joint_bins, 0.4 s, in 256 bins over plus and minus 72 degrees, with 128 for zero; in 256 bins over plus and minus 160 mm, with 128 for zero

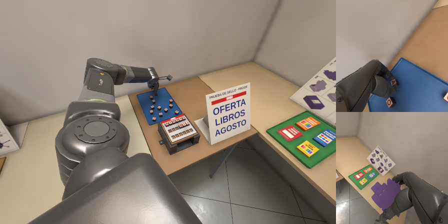R joints 133 21 -82 43 -93 100 -159, 539 -216 646, 0 0 -100, 100 0 0, 96, tips 15 -12 123, 21 106 124, 4 106 125, -13 107 122, -28 104 102. L joints 67 74 -98 60 61 -38 65, 434 706 31, 0 0 -100, -57 -82 0, 4, tips 15 -32 124, 16 -59 125, 6 -43 73, -10 -40 65, -22 -39 59. Torso joints 382. Base. Head 52 47. Camera 41 66 624, 42 54 -73, 79 -61 0

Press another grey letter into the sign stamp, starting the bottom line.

128 128 128 128 128 128 128 255 128 128 128 128 128 128 128 128 128 128 128 128 128 128 128 138 138 135 141 129 116 116 0 128 124 127 129 131 127 128 128 126 128 128 126 128 127 126 128 128 128 128 128 128
